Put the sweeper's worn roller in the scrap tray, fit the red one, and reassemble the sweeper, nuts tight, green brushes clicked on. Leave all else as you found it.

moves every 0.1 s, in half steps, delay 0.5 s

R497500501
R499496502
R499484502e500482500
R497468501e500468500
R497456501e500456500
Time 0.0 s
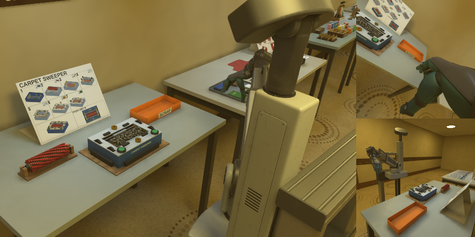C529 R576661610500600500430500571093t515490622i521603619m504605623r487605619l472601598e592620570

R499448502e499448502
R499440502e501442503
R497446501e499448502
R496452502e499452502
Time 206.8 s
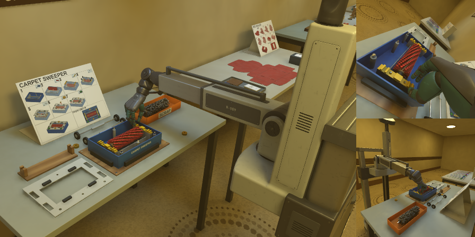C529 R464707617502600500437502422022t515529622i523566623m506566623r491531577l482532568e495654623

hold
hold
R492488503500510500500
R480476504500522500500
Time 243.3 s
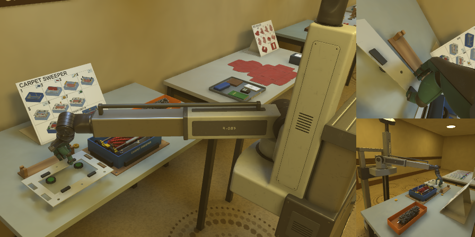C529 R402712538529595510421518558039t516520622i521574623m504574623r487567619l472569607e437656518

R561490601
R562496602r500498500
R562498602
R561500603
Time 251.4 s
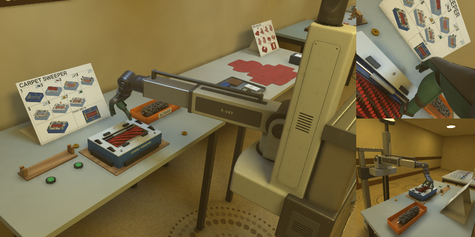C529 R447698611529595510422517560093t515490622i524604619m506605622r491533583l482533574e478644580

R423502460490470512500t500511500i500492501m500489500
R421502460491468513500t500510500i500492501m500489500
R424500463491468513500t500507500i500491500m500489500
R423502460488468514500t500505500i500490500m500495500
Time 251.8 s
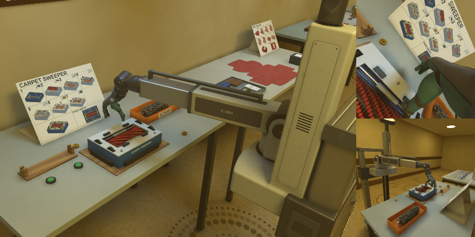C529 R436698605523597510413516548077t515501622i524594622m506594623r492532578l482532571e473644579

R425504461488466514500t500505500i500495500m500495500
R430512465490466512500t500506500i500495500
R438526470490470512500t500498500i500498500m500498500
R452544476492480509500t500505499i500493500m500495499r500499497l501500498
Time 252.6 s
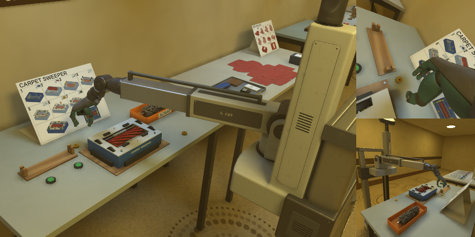C529 R402703587502600501400502499043t515518622i524576623m506575623r492531578l482532570e452649580

R502520501t500501500i500501500m500501500r500500499l501501500
R502504501
hold
hold
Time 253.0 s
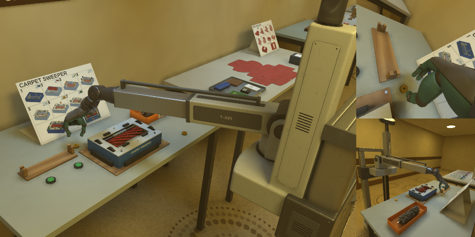C529 R398715585502600500400502496038t515520622i524573623m506573622r491531578l482532570e448661579

Rl500500501
hold
R500498503
hold
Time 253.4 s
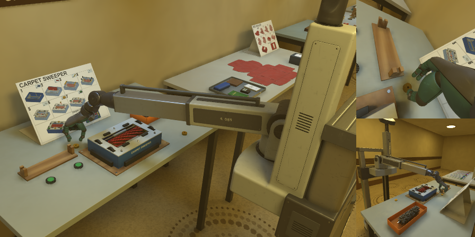C529 R398718585501600500400501497037t515522622i524574623m506574622r491532578l482533570e448664579

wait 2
R505524504
R506546505
R505542504
R503526503
hold
R500502503
Rt500501500i500499500m500499500
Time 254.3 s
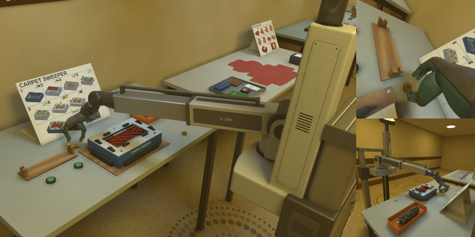C529 R399721586501600500400501497037t515521622i524574623m506574622r491532578l481532570e448668580

Rt500505500i500495500m500496500
Rt500508500i500492500m500493500
Rt500510500i500490499m500490500
Rt500503500i500495500m500496500
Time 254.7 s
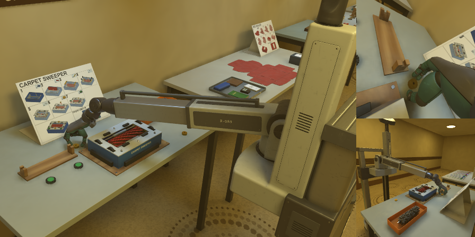C529 R399726586501600500400501497037t515521622i524574623m506574622r491532578l481532570e448671580

Rt500498500
Rt500504499l501500500
Rt501510497i499497499m500497499r500499496l501499497
R502498501t501509498i499498499l502499496
R502490501t501506498i499497499m500496499r500499496
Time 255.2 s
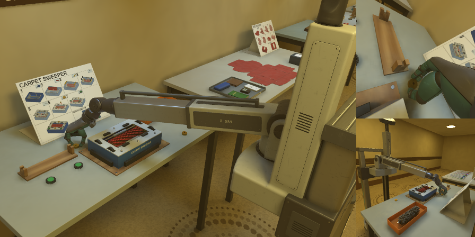C529 R399726586501600500400501497022t515529622i524566623m506566623r491532578l481532570e448671580

R502480501i500496499r500499496l502500496
R502466501r500499496l501499496
R502458501r500499496
R500470503t500507499r500499496l501500497
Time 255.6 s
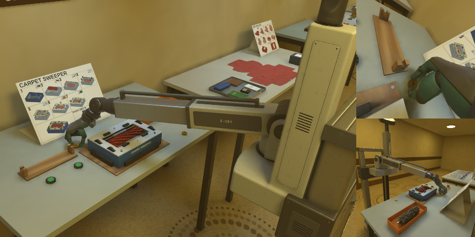C529 R399726586501600500400501497021t515530621i524566623m506566623r491531575l482531567e448671580

R500488503r500499496
Rr500500496
Rt501507498l500500499
R502494501t501508498r500500497
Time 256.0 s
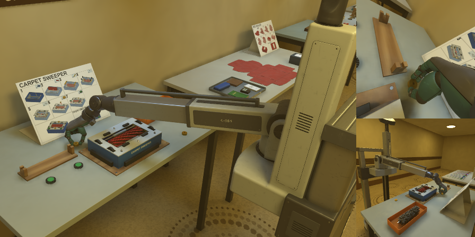C529 R399720586501600500400501497021t515529621i524565623m506566623r491530572l483530563e449665580

R502470501r500500497
R506442502i499496500m500496499r500500497l501500499
R523422510500498500500r500500497
R541418517500492500500t501508497r500500497
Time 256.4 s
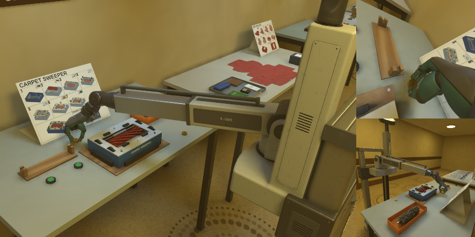C529 R399718586501600500400501497021t515529622i524565623m506566623r492529569l483531560e448664580

R548440521500468500500i499495499r500500497
R553468522499442502500l501500500
R564488527499428502500
R577496533500426503500
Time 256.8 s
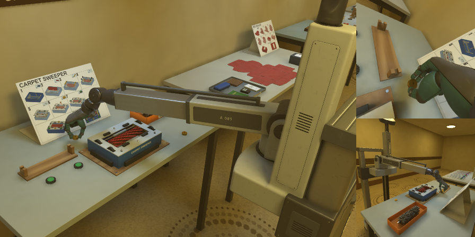C529 R400710586501600500400501496021t515530622i524566623m506566623r492529566l483531558e451655580

R586498535500426503500
R589500535502428501500
R590500536502426501500
R583504535501430498500
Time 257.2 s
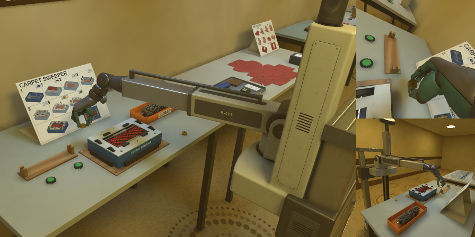C529 R411699590500600501405500468021t515529622i524565623m506566623r492529565l483531557e458647592

R561514527498448496500
R537524519497468492500
R516522509
R505514504498496496500
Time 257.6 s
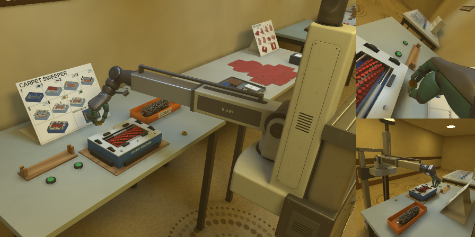C529 R429699597497600502436499423021t515529622i524565623m506566623r492529565l483531557e467647607

R502506501
hold
hold
hold
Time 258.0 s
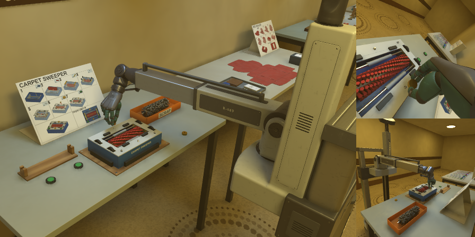C529 R440702602499600500464500407021t515529622i524565623m506566623r492529565l483531557e467650613

R499502502
R497506500
R498510499
R500510500
R499510502
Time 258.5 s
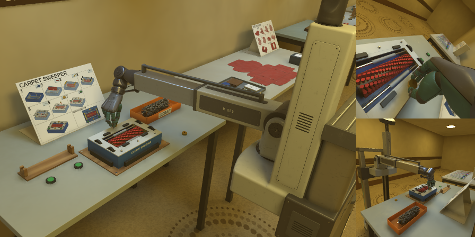C529 R441703602500600500465500406021t515529622i524565623m506566623r492529565l483531557e467651613

R499510502
R502508501
R502498501
hold
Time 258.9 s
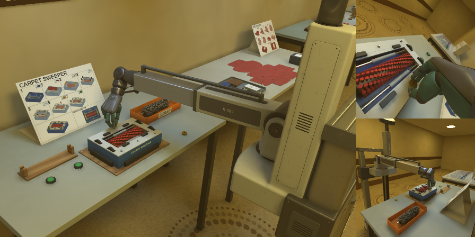C529 R440705601500600500465500406021t515529622i524565623m506566623r492529565l483531557e466653613

hold
hold
hold
hold
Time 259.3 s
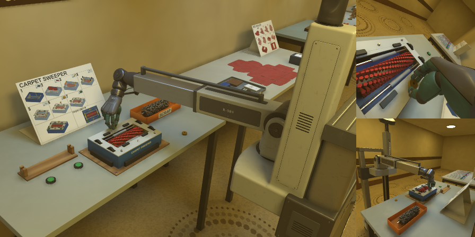C529 R440706601500600500465500406021t515530621i524565623m506566623r492529565l483531557e466654613

hold
R502504501
R502508501
R500510503
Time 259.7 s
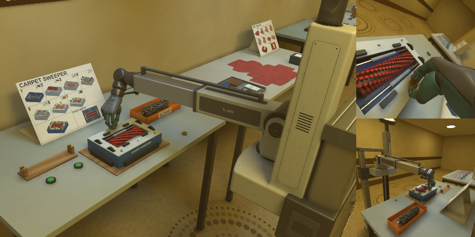C529 R440706601500600500465500406021t515530621i524565623m506566623r492529565l483531557e466654613

R500500503t501507499m500495498l500501500
hold
hold
hold
R500498500
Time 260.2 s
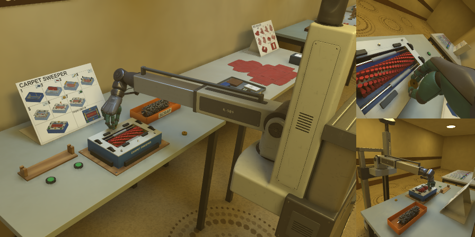C529 R440706601500600500465500406020t515530621i524565623m506566623r492529565l483531557e466654613

hold
hold
R502490501
R502484501500498500500
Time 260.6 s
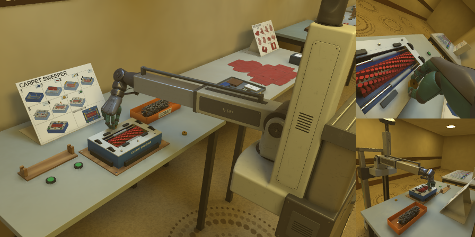C529 R440706601500600500465500406021t515529622i524565623m506565622r492529564l483531557e466654613

R502488501
R500496503500500500500
Rt501509497m500496499
hold
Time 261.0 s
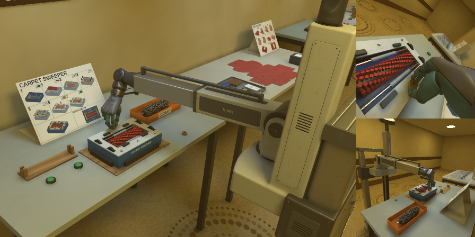C529 R440706601500600500465500406021t515529622i524565623m506565622r492529564l483531557e466653613

hold
hold
R502502501
R503506500
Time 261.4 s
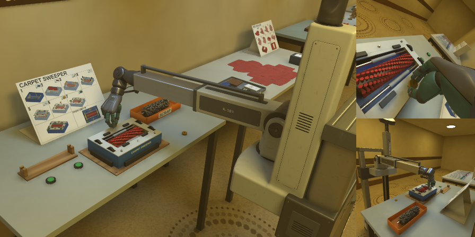C529 R440704601500600500465500406021t515529622i524565623m506565622r492529564l483531557e466652613

R502508501
R502508501
R502510501
R502508501
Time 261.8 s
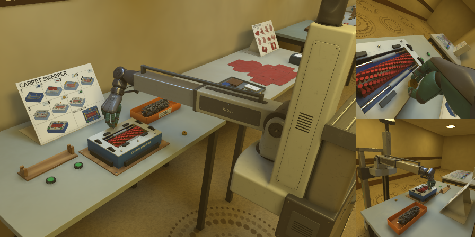C529 R440704601500600500465500406021t515529622i524565623m506565623r492529564l483531557e466652613

R500506503
hold
R500502500
hold
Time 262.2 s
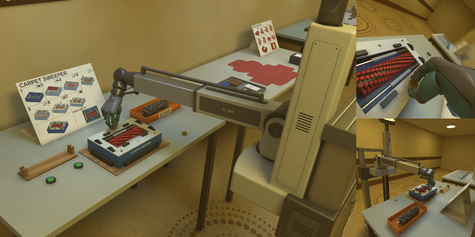C529 R440706601500600500465500406021t515529622i524565623m506565623r492529564l483531557e466654613

hold
R502500501
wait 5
R500500500500546500500t500511497m500495498
R500500500500594500500t501518494i499492498m500492497l501500502
R502500501502612501500t501521493i499491498m500491497l501500501
R502500501502612501500t503522492i499491497m500490496
R502500501502614501500
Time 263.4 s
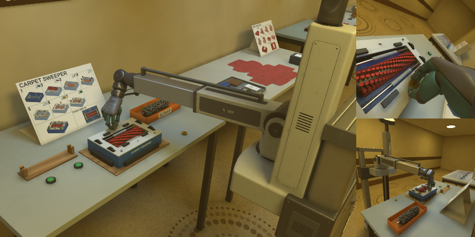C529 R440707601500600500465500406021t515529622i523564623m506565623r492529564l483531557e466655613

R499500502502614501500i498491498
R500500500502612501500i498490498m499489496
R500500500502608501500
R500500503502608501500
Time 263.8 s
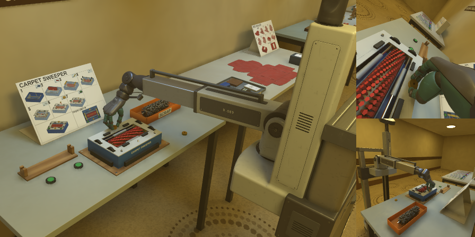C529 R440707601501600500416501446019t514530622i524564623m506565623r492529564l483531557e483655602

R500500503502606501500
R499500502503610500500
R499500502501612498500t504520493
R500500503501614498500
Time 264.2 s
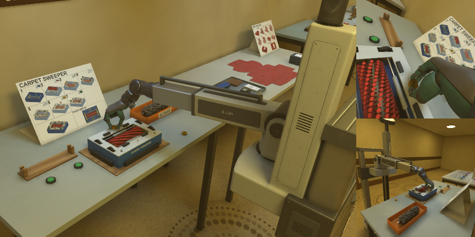C529 R441708601501600499403501525019t514530622i524564623m506565623r492529564l483531557e488654582

R500500503501614498500
R500500503501612498500
R500500503500612497500t502517494i498490498m500491497
R500500503500614497500t501507498i499496499m500496499r500500499
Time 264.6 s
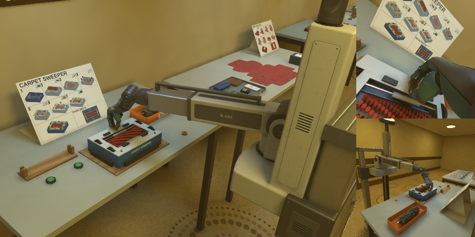C529 R440708601500600499450501587019t514530622i524564623m506565623r492529564l483531557e478654567

R500500503500610497500t499500500i500501500m500501500r500500501l500500499
R500500503498576496500t500499500r499500500l499500500
R502498501i500501500m500501500r500500499l500500501
R502496501498470499500t501500500i500501500m500501500r500500499l501500500
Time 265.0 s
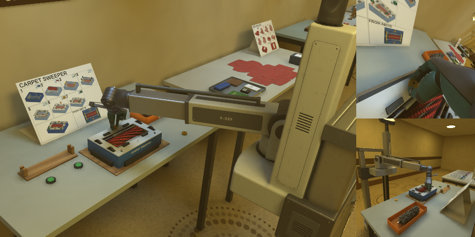C529 R440708601498600500531501595019t516530622i524564623m506564623r492529564l483531557e457655565

R502494501500420500500t501499500i500502500m500502500l501500500
R502494501500392500500t500495500i500506500m500506500r500500503l500500502
R502498501500386500500i500505500m500505500r499501505l500500508
R502500501502386501500t499497500m500503500r499501505l500500510
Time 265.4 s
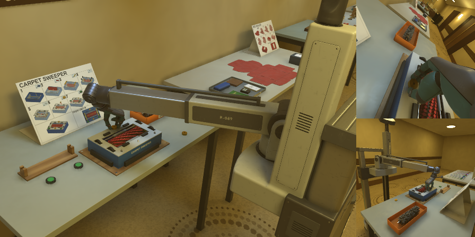C529 R440708601500600500582500558023t515528622i524566623m506566623r492529565l482531556e443655573

R502498501502386501500l500500505
R502498501502386501500i499500500r500501503l500500505
R502500501500386503500r500501503l500500505
R500500503500388503500r500501503
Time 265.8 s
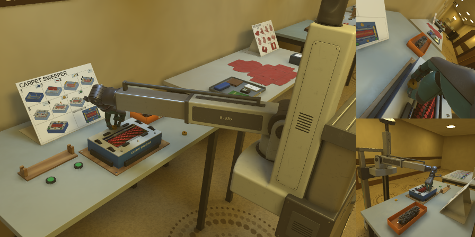C529 R440707601500600499537501593030t516525622i524570623m506570623r492529566l483531558e460654565

R500498503500390503500r500501503l500501502
R502498504499392502500l501501502
R500498506499392502500r500500502
R499498504499392502500l500501502
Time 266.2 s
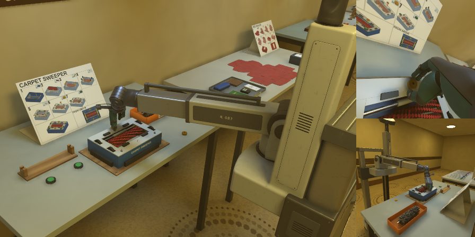C529 R440707601501600499447501585034t515523622i524572623m506572623r492531574l482531566e480654569

R500498503499390502500
R500500503497386503500
R499502504496386502500t500501500i500498500
R499502504497384500500t500505500i500495500m501496500
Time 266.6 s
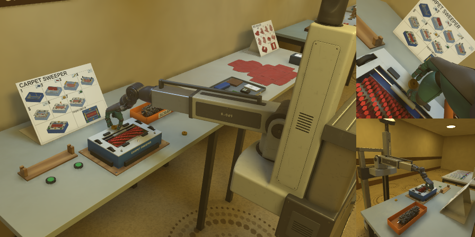C529 R441707601502600500402502520034t515523622i523572623m506572623r492531577l482531569e488654585

R499502504498388499500t500506500i500493500m501495500
R500502503497416500500t500506500i500493500m500495500
R500500503497460500500t500501500m500495500
Rt500502499m500499500
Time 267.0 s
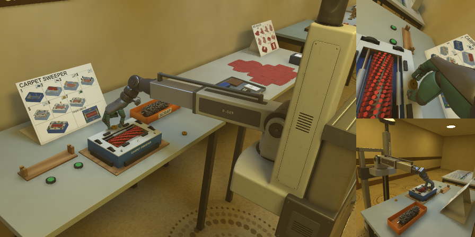C529 R441707601500600501413501451034t515523622i523572623m506572623r492531578l482532570e480654604

Rt501510497i499494499m500496499r500499498l501500499
Rt502519494i499491498m499493497r500499496l502499496
R499500502500530500500t502522492i499489497m499490496r500499496
R499500502500574500500i498489497r500499496l502499496
